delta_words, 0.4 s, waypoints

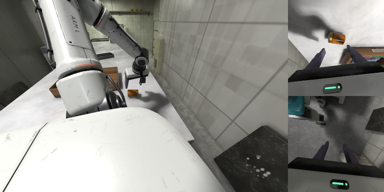R 323 313 -271, 0 100 0, 95 0 31, 61. L -72 347 570, -24 85 47, -90 -2 -43, 93. Base. Head 72 38. Camera 443, 0 62 79, 100 0 0

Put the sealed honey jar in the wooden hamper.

R down 1 tipaway 0 L right 13 down 2 near 2 tipaway 5 ccw 24 tipleft 4 close 3 B500500500
